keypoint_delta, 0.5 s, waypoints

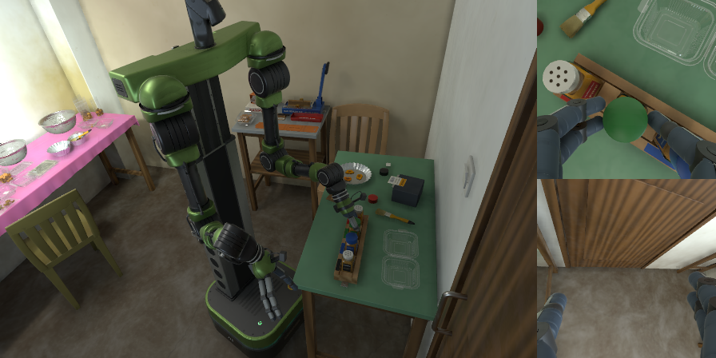R -50 850 550, 44 72 -54, -36 -41 -84, 126, tips 0 -75 146, 12 74 147, -12 74 147. L 229 982 954, 36 93 11, 10 8 -99, 44, tips 0 31 145, 12 -31 146, -12 -30 146. Base. Camera 1091, -7 61 79, 99 11 0

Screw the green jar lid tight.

R500500500i500500500m500500500 L508499482513499535456502526t500501500i500500500m500500500 B500500500
